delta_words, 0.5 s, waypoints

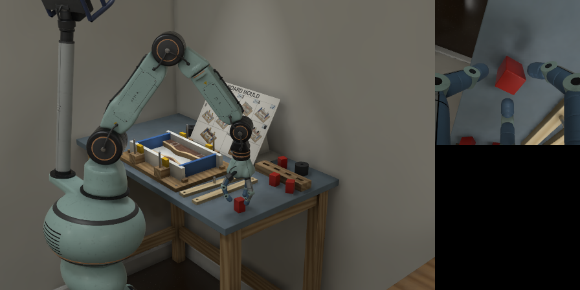R 78 877 1698, 0 100 0, -55 0 84, 54, tips 0 -34 147, 31 18 147, -31 18 147. Base. Camera 931, 0 37 93, 100 0 0

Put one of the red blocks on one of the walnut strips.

R down 8 close 39t500514498i486492497m514492497
